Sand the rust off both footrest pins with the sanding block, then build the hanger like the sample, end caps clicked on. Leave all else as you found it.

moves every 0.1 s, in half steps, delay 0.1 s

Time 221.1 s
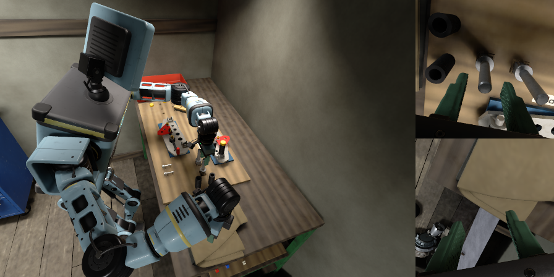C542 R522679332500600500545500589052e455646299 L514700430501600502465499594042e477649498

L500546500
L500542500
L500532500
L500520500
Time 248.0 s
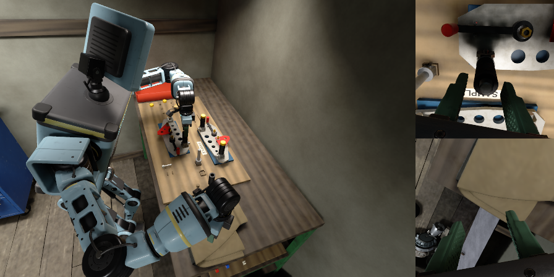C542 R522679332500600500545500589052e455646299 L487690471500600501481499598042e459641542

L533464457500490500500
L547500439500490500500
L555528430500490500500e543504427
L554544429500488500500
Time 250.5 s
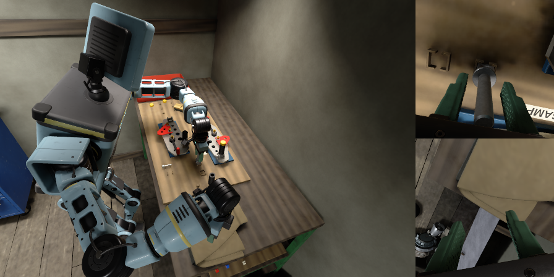C542 R522679332500600500545500589052e455646299 L507713447501600501465499594042e473652516

hold
L500500500500500500460
L500500500500500500460
L500500500500500500465
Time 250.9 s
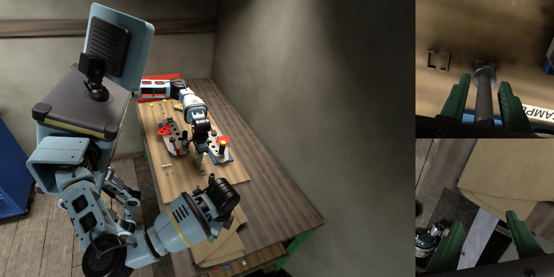C542 R522679332500600500545500589052e455646299 L507713447501600501465499594028e473652516

hold
hold
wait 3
L500472500
L500442500
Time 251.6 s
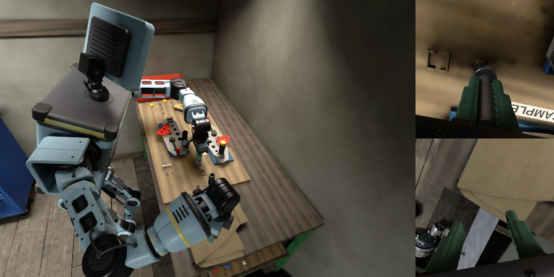C542 R522679332500600500545500589052e455646299 L507713447501600501465499594015e473652516

L497416502
L493404508
L491398517e493440513
L483400528
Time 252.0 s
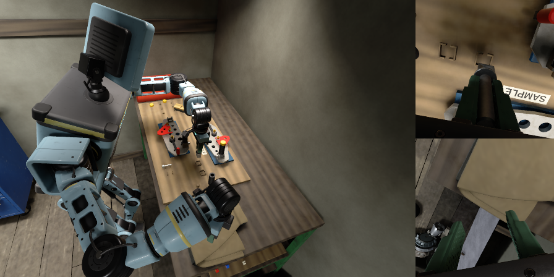C542 R522679332500600500545500589052e455646299 L506696447501600501465499594015e473643517

L474410542
L465424557
L458440570
L451460580
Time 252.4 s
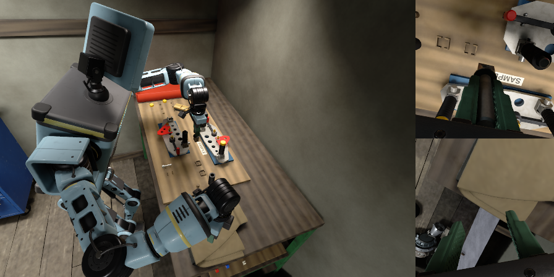C542 R522680332500600500545500589052e455646299 L502678455501600501464499593015e468633526

L447480588501498502500
L445496590
L445508590e433508581
L445516590e425512580
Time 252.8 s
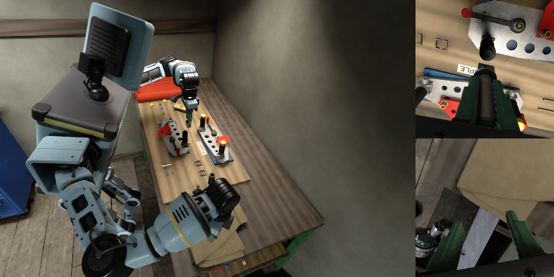C542 R522679332500600500545500589052e455646299 L491671473501600501464499593015e457632543

L447522588e422520572
L447524588e414522568
L447524588
L446526587
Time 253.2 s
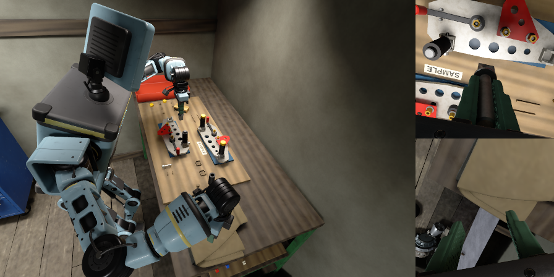C542 R522679332500600501545500589052e455646299 L477675495500600501464499593015e439636560

L447528586500498500500
L449532584
L452544579
L458554570
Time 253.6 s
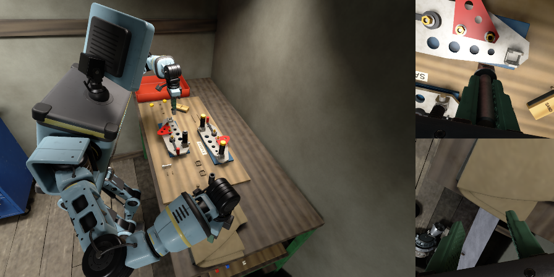C542 R522679332500600500545500589052e455646299 L465681514500600500463500593015e415642571

L472556546
L487552523
L496532508
L498512501
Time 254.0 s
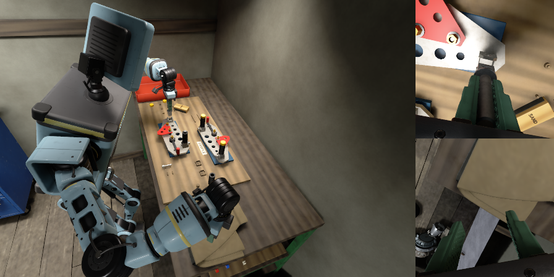C542 R522679332500600500545500589052e455646299 L459694525500600500463500593015e399645574

L500504500
hold
hold
hold
L500504500
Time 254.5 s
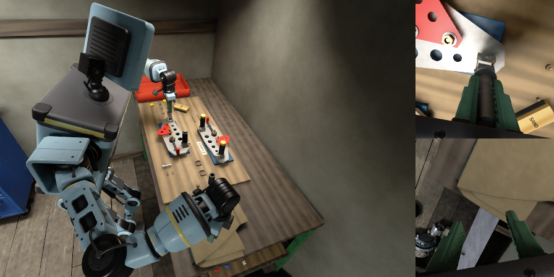C542 R522679332500600500545500589052e455646299 L458696525500600500463500593015e399645574

L500512500
L500516500
L500514500
hold
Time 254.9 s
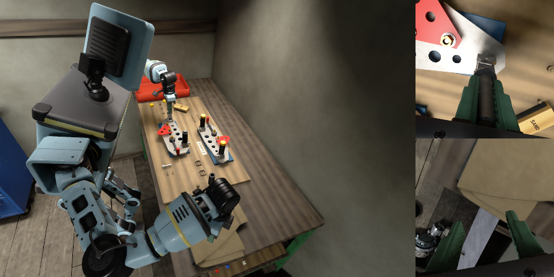C542 R522679332500600500545500589052e455646299 L458698525500600500463500593015e399646574

hold
hold
L500506500
L500512500
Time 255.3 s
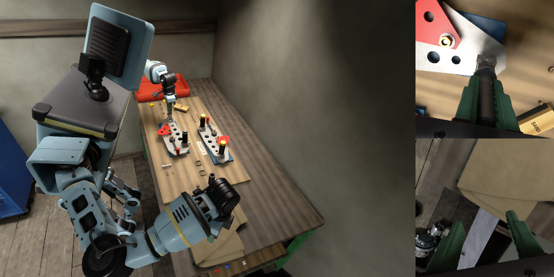C542 R522679332500600500545500589052e455646299 L458699525500600500463500593015e398646574

L500520500
L500524500501500502500
L500522500
L500514500
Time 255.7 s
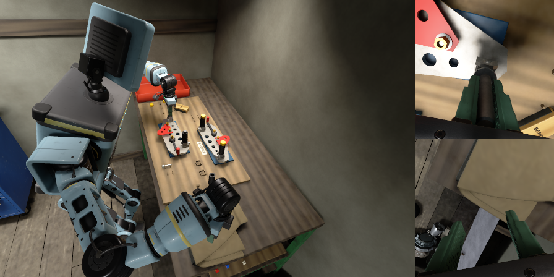C542 R522679332500600500545500589052e455646299 L459703525500600501463499593015e399646574

L500506500
L499502498
hold
hold
L500500500500500500519
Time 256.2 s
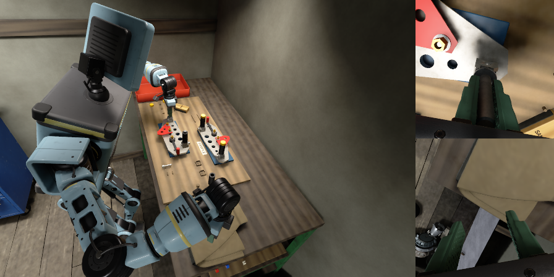C542 R522679332500600500545500589052e455646299 L459705525500600501463499593015e399647574

hold
hold
hold
hold
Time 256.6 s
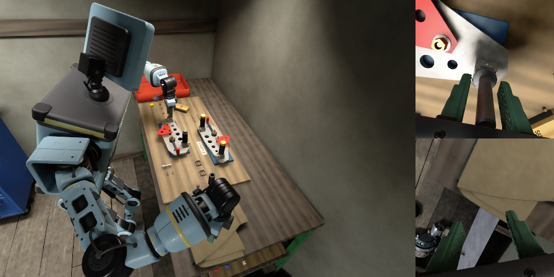C542 R522679332500600500545500589052e455646299 L458705525500600501463499593034e399647574

hold
hold
hold
L500496500500500500518
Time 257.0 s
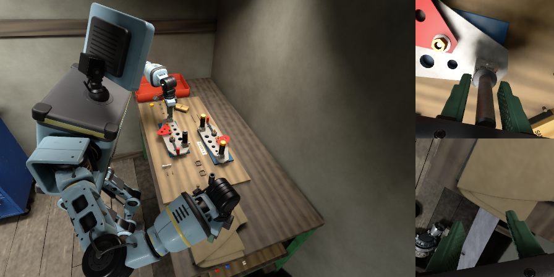C542 R522679332500600500545500589052e455646299 L459705525500600501463499593034e399647574

L500476500
L500450500500498500500
L498428501500490500500
L496416508500480500500
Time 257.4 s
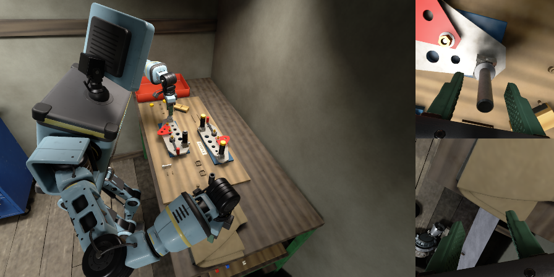C542 R522679332500600500545500589052e455646299 L459697525500600501461499592052e399646574

L490426533498468501500
L484448558498456501500
L478480577500450500500
L474504591500446500500e428508497
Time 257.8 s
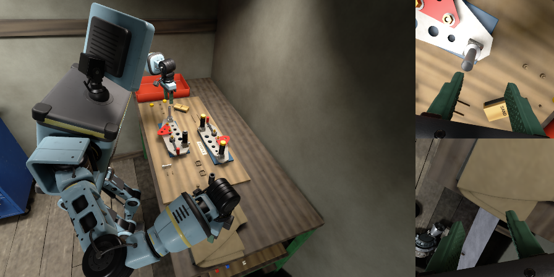C542 R522679332500600500545500589052e455646299 L456683534500600500438500578052e393644574

L472516595500446500500e427514493
L473522593500446500500
L473524593501446502500
L474526591501446502500
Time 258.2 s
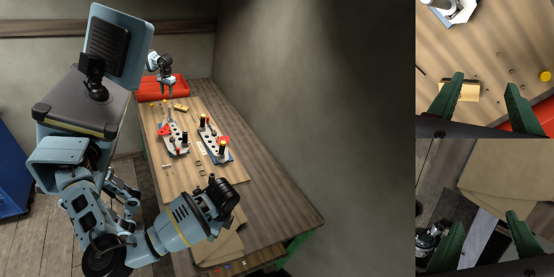C542 R522679332500600500545500589052e455646299 L450687555499600500411500546052e377646572

L475528592502446499500
L474534591502446499500
L476540587502444499500e473506491
L478548583500446500500e486508495
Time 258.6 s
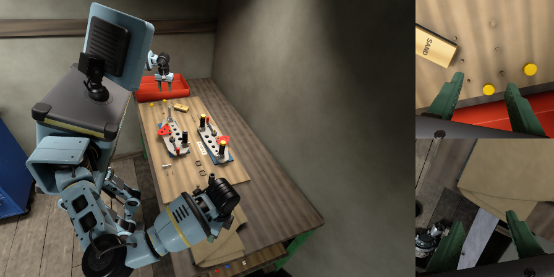C542 R522679332500600500545500589052e455646299 L444694575499600500400499505052e368646570

L480560573500446500500
L485568559503450500500
L490566536501468502500
L497550515502486499500
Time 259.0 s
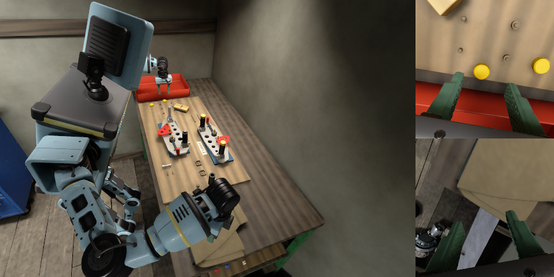C542 R522680332500600500545500589052e455645299 L439708590499600500406499467052e366646569

L498532504
L498514501
L500504500500500500500
hold
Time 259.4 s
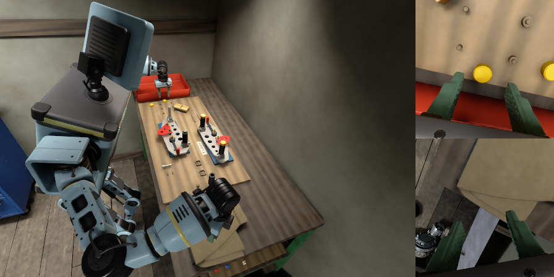C542 R522679332500600500545500589052e455645299 L439714591499600501407500464052e366646569

hold
hold
L500510503
L499522506
L501532504e510508503
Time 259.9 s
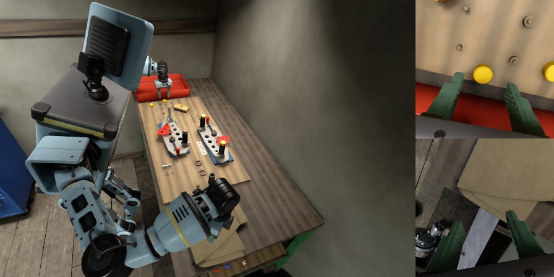C542 R522679332500600500545500589052e455645299 L439715591499600501407499464052e366646569

L501538502e510508503
L500534500e507504502
L498526501e507502502
L498514501
